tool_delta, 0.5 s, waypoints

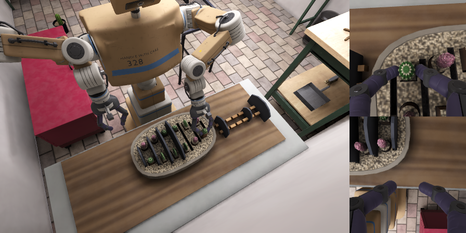R -212 650 298, 11 97 -22, -89 0 -46, 31, tips 0 -24 146, 0 24 147. L 154 759 322, 26 83 -49, -89 0 -46, 19, tips 0 18 146, 0 -18 146. Base. Camera 872, 2 89 46, 100 -3 0

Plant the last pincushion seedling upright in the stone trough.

R500500500500500500501t500500500i500500500 L486500520500500500485t500497499i500505499 B500500500
